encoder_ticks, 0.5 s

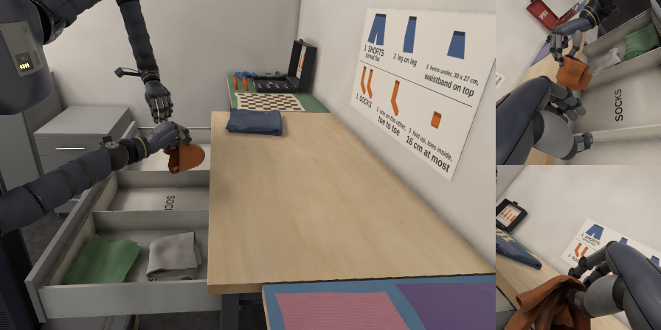R joints 13 30 -55 112 128 18 -100, 482 35 244, 62 52 -58, 45 38 81, 0, tips 17 39 124, 28 55 126, 2 50 123, -10 43 56, -22 42 51. L joints -45 133 -11 123 59 32 13, 373 249 245, 10 -24 -97, -37 89 -26, 25, tips 15 -26 125, 21 -67 126, 4 -67 126, -13 -67 122, -27 -70 109. Torso joints 758. Base. Camera 567 -874 624, 11 89 -45, 99 -10 4
2201,2388,1428,3322,3502,2248,906,0,17,39,124,28,55,126,2,50,123,-10,43,56,-22,42,51,1539,3560,1922,3445,2719,2406,2193,25,15,-26,125,21,-67,126,4,-67,126,-13,-67,122,-27,-70,109,758,0,0,2048

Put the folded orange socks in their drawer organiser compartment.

2140,2318,1442,3245,3395,2212,937,0,19,66,111,20,38,118,5,40,117,-10,43,56,-22,42,51,1539,3559,1921,3446,2719,2407,2193,26,15,-26,124,21,-67,126,4,-67,126,-13,-67,122,-27,-70,109,758,0,0,2048
